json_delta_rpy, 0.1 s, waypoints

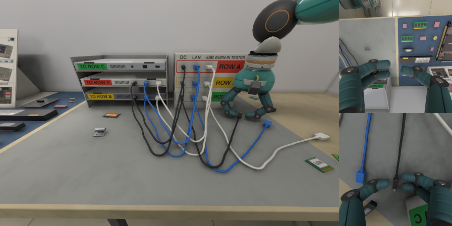R 505 -226 8, 6 -3 -100, 46 89 0, 22, tips 0 -20 129, 12 19 131, -12 19 131. L 399 360 243, 9 -1 -100, 10 100 0, 19, tips 0 19 129, 12 -18 131, -12 -17 130. Base. Head 0 29. Camera 193 0 191, 88 0 -48, 0 -100 0

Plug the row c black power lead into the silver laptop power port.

{"right": {"position": {"x": 0.2, "y": 0.0, "z": -10.0}, "rotation": {"roll": 0.1, "pitch": -0.2, "yaw": 0.8}, "thumb": {"thumb_x": 0.0, "thumb_y": -0.1, "thumb_z": 0.0}, "index": {"index_x": 0.0, "index_y": 0.1, "index_z": -0.1}, "middle": {"middle_x": 0.0, "middle_y": 0.1, "middle_z": -0.1}}, "left": {"thumb": {"thumb_x": 0.0, "thumb_y": 0.8, "thumb_z": 0.3}, "index": {"index_x": 0.0, "index_y": 0.1, "index_z": 0.1}, "middle": {"middle_x": 0.0, "middle_y": 0.1, "middle_z": 0.0}}, "base": {"forward": 0.0, "left": -0.1, "turn_left": 0.0}, "head": {"pan": 0.1, "tilt": 0.0}}
